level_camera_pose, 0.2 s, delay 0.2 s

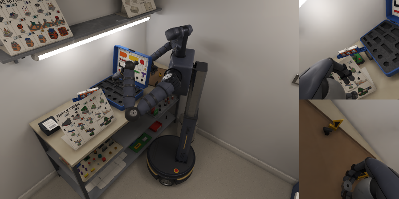R 60 1127 1814, 4 99 -9, 48 6 87, 17, tips 15 31 124, 24 62 125, 7 64 125, -10 41 60, -21 40 54. L -194 804 1134, 0 100 0, 83 -1 -56, 21, tips 15 -29 125, 24 -65 125, 7 -65 125, -10 -41 66, -21 -39 60. Base. Camera 1192, 1 64 77, 100 -2 0
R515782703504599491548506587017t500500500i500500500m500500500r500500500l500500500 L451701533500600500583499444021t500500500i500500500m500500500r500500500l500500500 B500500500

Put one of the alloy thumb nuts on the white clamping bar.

R507758712513597480525516595002t501518495i498490497m500491497r500501497l500500498 L451701533500600500583499444022l499500499
